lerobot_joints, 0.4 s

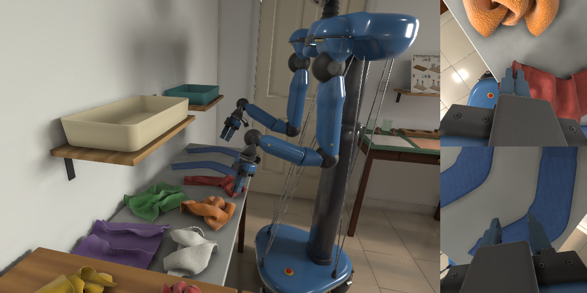R joints 14 -7 125 24 -95 -42, 458 -218 100, 43 31 -85, 57 -82 0, 44. L joints 3 -14 125 -11 -95 34, 392 275 42, 25 20 -95, 63 -77 0, 5. Torso joints 672. Base. Camera 433 1207 577, 3 -94 -35, -100 -5 2
{"right_j1.pos": 14.1, "right_j2.pos": -7.0, "right_j3.pos": 125.2, "right_j4.pos": 23.9, "right_j5.pos": -95.5, "right_j6.pos": -41.7, "right_grip.pos": 46, "left_j1.pos": 3.3, "left_j2.pos": -14.3, "left_j3.pos": 125.1, "left_j4.pos": -10.8, "left_j5.pos": -95.2, "left_j6.pos": 33.6, "left_grip.pos": 6, "t1.pos": 671.6, "forward.pos": 0.0, "left.pos": 0.0, "turn_left.pos": 0.0}

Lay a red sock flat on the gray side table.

{"right_j1.pos": 14.1, "right_j2.pos": -7.0, "right_j3.pos": 125.2, "right_j4.pos": 23.9, "right_j5.pos": -95.4, "right_j6.pos": -41.7, "right_grip.pos": 46, "left_j1.pos": 5.5, "left_j2.pos": -18.7, "left_j3.pos": 128.7, "left_j4.pos": -10.3, "left_j5.pos": -94.1, "left_j6.pos": 31.6, "left_grip.pos": 4, "t1.pos": 671.6, "forward.pos": 0.0, "left.pos": -0.1, "turn_left.pos": 0.0}
